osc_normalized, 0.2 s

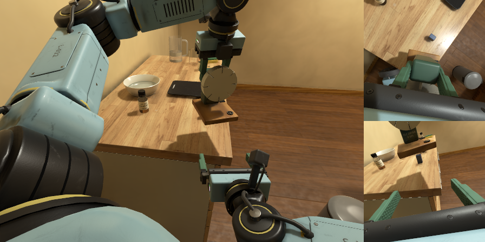R 350 260 61, 57 78 -27, 81 -58 1, 110. L 442 422 210, 11 22 -97, 92 -40 1, 50. Camera 74 71 399, 49 66 -57, 81 -59 0

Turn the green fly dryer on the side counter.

[0.000, 0.000, 0.000, 0.000, 0.000, 0.000, -1.00, 0.009, -0.095, -0.282, 0.020, -0.011, -0.174, 0.27]
